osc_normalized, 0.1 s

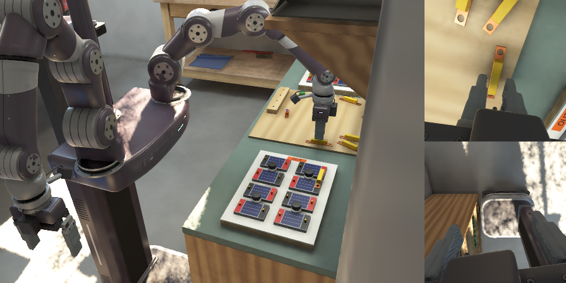R 102 -422 158, 0 1 -100, -99 -17 0, 94. L 522 346 50, 1 0 -100, 7 -100 0, 24. Base. Camera 680 -792 782, -37 75 -56, 91 40 -7

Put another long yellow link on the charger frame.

[0.000, 0.000, 0.000, 0.000, 0.000, 0.000, -1.00, -0.001, 0.001, -0.035, 0.000, 0.000, 0.000, 0.50, 0.000, 0.000, 0.000]
